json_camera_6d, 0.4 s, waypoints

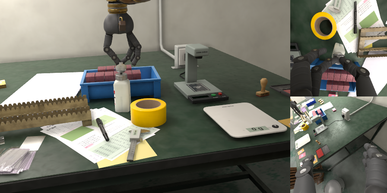R 792 -407 1221, -73 60 33, 28 -17 94, 126, tips 0 -75 145, 23 74 147, 0 74 147, -23 74 147. L -78 -118 964, 3 94 34, -99 8 -12, 0, tips 0 10 145, 23 -39 147, 0 -6 145, -23 -40 147. Camera 397, -3 -94 -34
{"right": {"position": [0.792, -0.407, 1.221], "rotation": [-0.624, -0.780, 0.048, 0.283, -0.168, 0.944], "gripper": 0.126, "thumb": [0.000, -0.075, 0.145], "index": [0.023, 0.074, 0.147], "middle": [0.000, 0.074, 0.147], "ring": [-0.023, 0.074, 0.147]}, "left": {"position": [-0.078, -0.118, 0.964], "rotation": [0.141, 0.335, -0.932, -0.989, 0.080, -0.121], "gripper": 0.000, "thumb": [0.000, 0.010, 0.145], "index": [0.023, -0.039, 0.147], "middle": [0.000, -0.006, 0.145], "ring": [-0.023, -0.040, 0.147]}}

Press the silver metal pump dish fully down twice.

{"right": {"position": [0.793, -0.407, 1.221], "rotation": [-0.624, -0.780, 0.048, 0.283, -0.168, 0.944], "gripper": 0.126, "thumb": [0.000, -0.075, 0.145], "index": [0.023, 0.074, 0.147], "middle": [0.000, 0.074, 0.147], "ring": [-0.023, 0.074, 0.147]}, "left": {"position": [-0.078, -0.117, 0.987], "rotation": [0.146, 0.559, -0.816, -0.989, 0.080, -0.122], "gripper": 0.000, "thumb": [0.000, 0.010, 0.145], "index": [0.023, -0.039, 0.147], "middle": [0.000, -0.005, 0.144], "ring": [-0.023, -0.040, 0.147]}}
